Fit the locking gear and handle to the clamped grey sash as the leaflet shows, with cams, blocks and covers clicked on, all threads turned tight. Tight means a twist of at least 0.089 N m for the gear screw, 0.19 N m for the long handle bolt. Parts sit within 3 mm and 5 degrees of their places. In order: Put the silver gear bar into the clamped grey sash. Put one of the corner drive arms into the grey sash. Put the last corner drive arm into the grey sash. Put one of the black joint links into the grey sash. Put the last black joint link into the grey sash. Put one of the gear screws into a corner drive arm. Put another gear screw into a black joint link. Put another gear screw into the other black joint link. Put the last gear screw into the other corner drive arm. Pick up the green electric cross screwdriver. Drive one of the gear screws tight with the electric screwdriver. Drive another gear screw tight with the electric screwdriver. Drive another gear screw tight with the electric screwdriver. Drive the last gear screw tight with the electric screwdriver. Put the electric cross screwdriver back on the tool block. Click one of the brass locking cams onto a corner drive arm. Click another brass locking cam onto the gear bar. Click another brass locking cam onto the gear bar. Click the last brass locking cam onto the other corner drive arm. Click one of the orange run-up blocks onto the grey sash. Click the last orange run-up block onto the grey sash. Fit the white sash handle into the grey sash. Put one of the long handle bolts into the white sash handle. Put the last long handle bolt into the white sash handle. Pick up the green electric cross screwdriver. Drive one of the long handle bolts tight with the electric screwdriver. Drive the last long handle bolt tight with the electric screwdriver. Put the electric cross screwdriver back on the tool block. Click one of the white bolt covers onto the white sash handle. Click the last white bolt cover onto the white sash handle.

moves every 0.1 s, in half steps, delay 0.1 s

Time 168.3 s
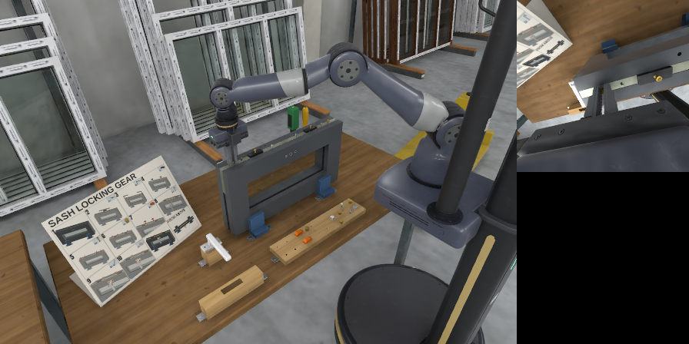C534 R471651480500600500580500559008e554575478

hold
hold
hold
hold
R503478503
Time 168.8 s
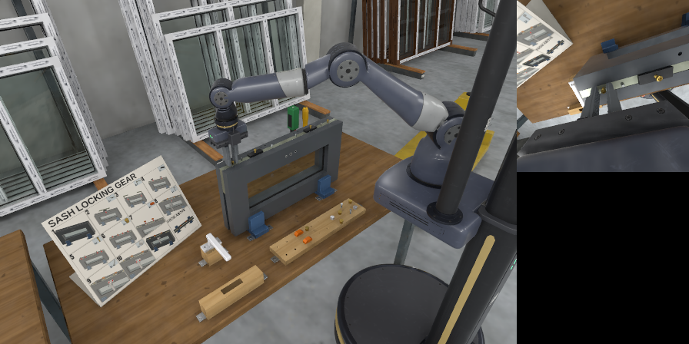C534 R471651479500600500580500559016e554575478

R507462508501500502500
R519464527503498503500
R533478552506498504500
R543484571
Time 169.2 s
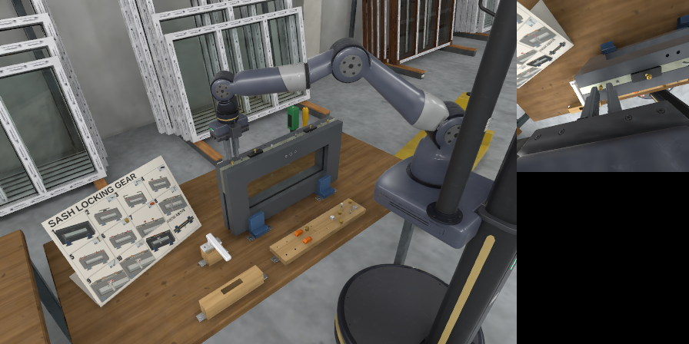C534 R473645484499600502580500560016e559568481

R549484584503500503500
R552486589504498505500
R552488591506498504540
R550490592505500502540
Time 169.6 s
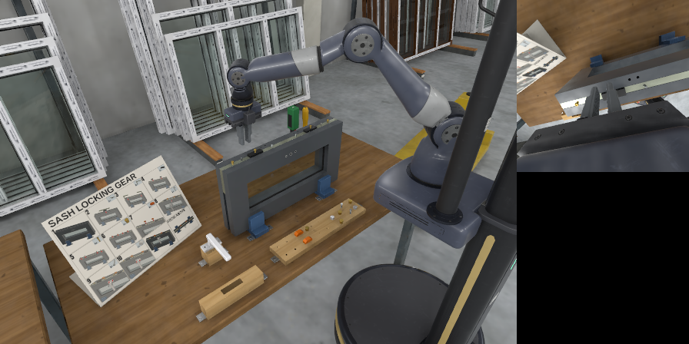C534 R483642503496600505579501561016e568558488

R547492593505500502540
R546498596505498502536
R543502595504498505500
R539508594504500505500
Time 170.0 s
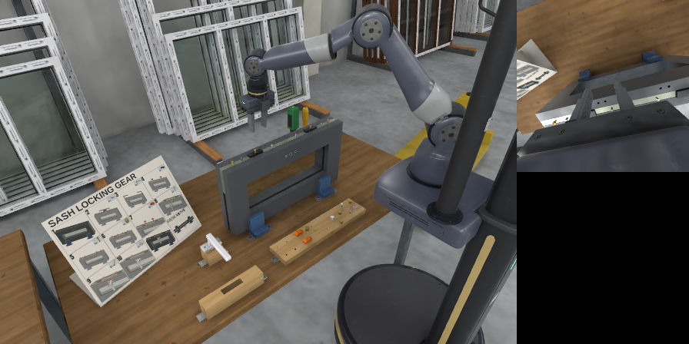C534 R493641524494599508579500562051e575554496

R535514596506500504500
R532524595506498504500
R532528595506498504500
R532528593506500504500
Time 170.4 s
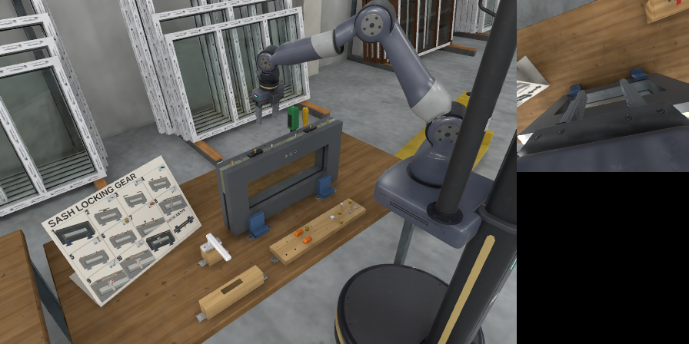C534 R501646545490599512578501562064e578555505

R535528591505500502500
R540528592505500502500
R540526592503500503500
R542522593503498503500
